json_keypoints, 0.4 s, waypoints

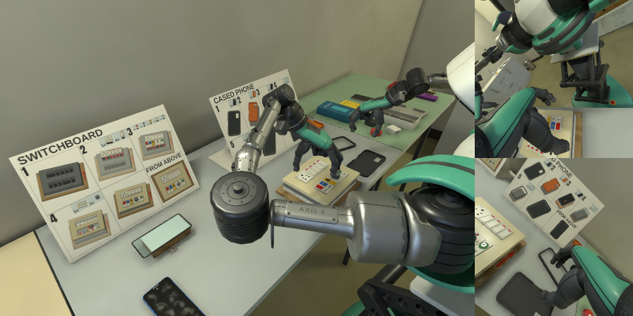R 455 -242 139, -1 1 -100, 97 26 -1, 56, tips 15 12 124, 24 82 125, 6 82 126, -10 40 66, -22 39 60. L 388 94 166, -4 -3 -100, 75 66 -5, 81, tips 15 1 124, 24 -94 126, 7 -94 125, -10 -40 66, -21 -39 60. Camera 17 612 633, 67 -47 -58, -59 -81 -2
{"right": {"points": [455.7, -243.1, 258.5, 418.3, -252.1, 138.7, 491.3, -232.5, 138.3], "thumb": [15.4, 11.7, 124.2], "index": [23.7, 82.4, 125.4], "middle": [5.9, 82.1, 125.6], "ring": [-9.8, 40.2, 66.1], "little": [-21.7, 39.3, 59.6]}, "left": {"points": [392.0, 97.7, 285.9, 425.4, 127.4, 163.6, 350.1, 60.7, 168.4], "thumb": [15.1, 1.2, 124.1], "index": [24.2, -94.4, 125.6], "middle": [6.7, -94.5, 124.9], "ring": [-9.6, -40.2, 65.8], "little": [-21.3, -39.0, 59.7]}}

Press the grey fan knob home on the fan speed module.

{"right": {"points": [455.6, -242.8, 258.7, 418.0, -252.0, 138.9, 491.5, -232.3, 138.5], "thumb": [15.3, 11.6, 124.1], "index": [23.7, 81.9, 125.6], "middle": [5.9, 82.0, 125.6], "ring": [-9.8, 40.2, 66.0], "little": [-21.5, 39.4, 59.6]}, "left": {"points": [399.5, 179.9, 319.2, 422.7, 223.1, 198.6, 372.5, 135.4, 199.9], "thumb": [15.3, 1.2, 124.1], "index": [24.1, -94.4, 125.6], "middle": [6.7, -94.7, 124.9], "ring": [-9.7, -40.1, 65.6], "little": [-21.1, -39.0, 59.7]}}
